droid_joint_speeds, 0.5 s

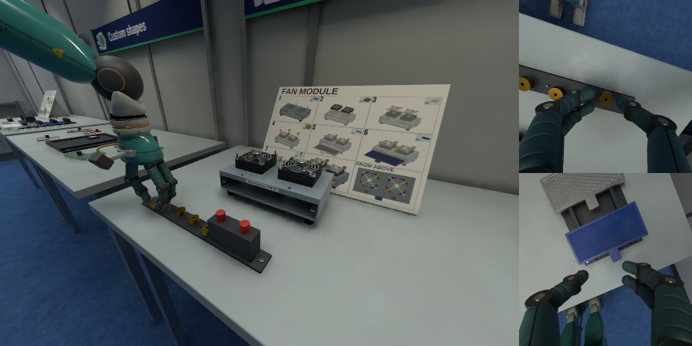R joints 64 101 -45 137 -92 80 -11, 367 -337 194, 25 -9 -96, -36 -93 -1, 47, tips 0 -33 145, 12 31 146, -12 31 146. L joints 75 100 -92 118 -93 56 140, 342 427 32, 1 0 -100, -24 97 0, 30, tips 0 24 146, 12 -23 146, -12 -23 146. Torso joints 467. Base. Head 32 25. Camera 186 49 249, 77 48 -42, 53 -85 0

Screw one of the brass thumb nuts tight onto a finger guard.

[0.00, 0.00, 0.00, 0.00, 0.00, 0.00, 0.00, 0.62, 0.000, 0.000, 0.000, 0.000, 0.000, 0.000, 0.000, 0.000, 0.000, -0.02, -0.03, -0.01, -0.02, -0.02, -0.02, 0.01, 0.82, 0.000, -0.013, 0.000, 0.000, 0.011, 0.000, 0.000, 0.011, 0.000, 0.000, 0.000, 0.000, 0.000, 0.00, 0.00]
